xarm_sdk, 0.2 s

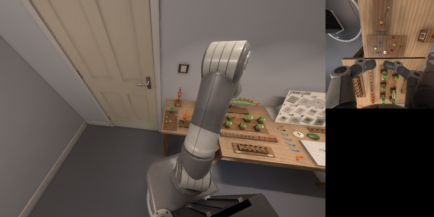R 370 -385 182, 4 -1 -100, 90 -44 4, 17, tips 0 -21 157, 30 125 157, 0 19 160, -30 120 161. Camera 13 134 870, 61 -18 -77, -29 -96 0
arm.set_servo_cartesian([369.9, -385.0, 182.3, 177.8, -0.2, 63.7])
arm.set_gripper_position(95)
arm.move_thumb(0.0, -21.3, 157.5)
arm.move_index(30.3, 124.8, 156.7)
arm.move_middle(0.0, 19.0, 160.1)
arm.move_ring(-30.3, 120.0, 161.2)

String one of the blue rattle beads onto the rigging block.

arm.set_servo_cartesian([365.4, -392.1, 167.6, 177.6, -0.2, 72.7])
arm.set_gripper_position(94)
arm.move_thumb(0.0, -21.7, 157.2)
arm.move_index(30.3, 125.2, 156.4)
arm.move_middle(0.0, 19.3, 160.2)
arm.move_ring(-30.3, 125.1, 156.7)
